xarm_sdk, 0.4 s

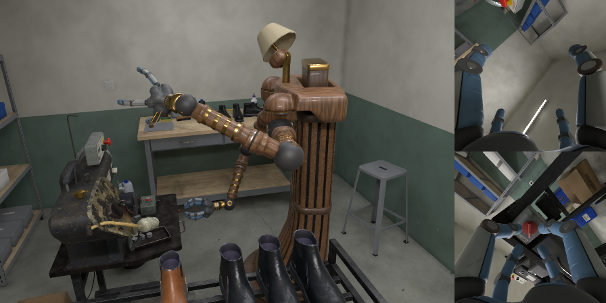R 652 -130 644, 97 25 0, -25 97 -1, 54, tips 0 -37 179, 37 0 179, 0 37 179, -37 0 179. L 661 440 1524, 75 -66 0, 66 75 -4, 195, tips 0 110 179, 110 0 179, 0 -110 179, -110 0 179. Base. Camera 207 1886 1823, 8 -93 -36, -100 -7 -4
right.set_servo_cartesian([651.9, -130.4, 643.6, -111.5, 89.7, -96.8])
right.set_gripper_position(236)
right.move_thumb(0.0, -36.7, 179.0)
right.move_index(36.8, 0.1, 178.8)
right.move_middle(-0.4, 37.2, 179.3)
right.move_ring(-36.6, 0.0, 179.3)
left.set_servo_cartesian([661.5, 440.0, 1524.0, -95.6, 87.6, -137.2])
left.set_gripper_position(850)
left.move_thumb(0.0, 109.8, 178.8)
left.move_index(109.8, 0.0, 178.8)
left.move_middle(0.0, -109.8, 178.8)
left.move_ring(-109.8, 0.0, 178.8)
base.move(0.0, 0.0, 0.0)

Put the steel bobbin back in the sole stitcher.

right.set_servo_cartesian([652.1, -130.4, 643.5, -117.1, 89.6, -102.4])
right.set_gripper_position(74)
right.move_thumb(0.0, 3.3, 160.0)
right.move_index(24.8, 0.1, 178.8)
right.move_middle(-0.5, 37.0, 179.4)
right.move_ring(-24.6, -0.1, 178.8)
left.set_servo_cartesian([661.5, 440.0, 1524.0, -94.3, 87.6, -135.9])
base.move(-0.1, 0.1, 0.0)
